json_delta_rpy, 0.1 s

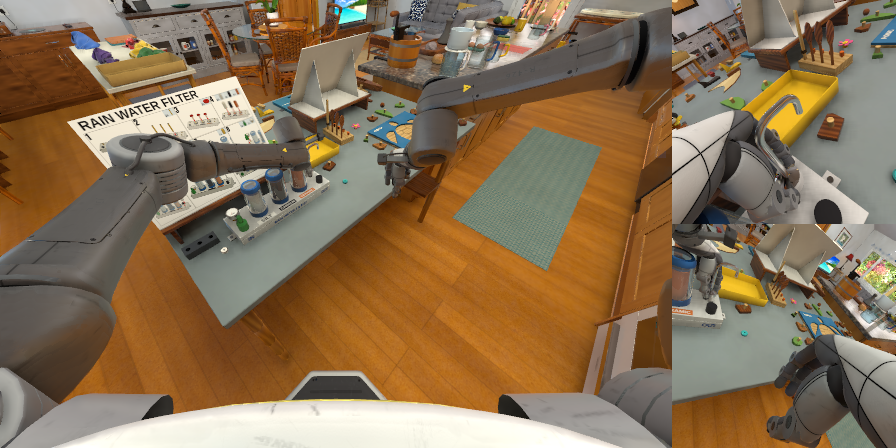R 618 -162 173, 0 0 -100, 100 0 0, 34, tips 14 26 134, 26 76 135, 7 75 135, -11 43 71. L 842 104 62, -1 -24 -97, -94 -32 8, 25, tips 15 -29 134, 26 -71 135, 7 -71 135, -11 -45 62. Base. Head 0 50. Camera 134 0 594, 64 0 -77, 0 -100 0

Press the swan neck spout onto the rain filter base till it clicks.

{"left": {"position": {"x": -0.1, "y": 0.1, "z": 0.7}, "grip": 0.11, "thumb": {"thumb_x": -1.0, "thumb_y": 10.1, "thumb_z": 3.0}, "index": {"index_x": 1.0, "index_y": -3.9, "index_z": 1.6}, "middle": {"middle_x": 0.2, "middle_y": -3.1, "middle_z": 2.0}}}
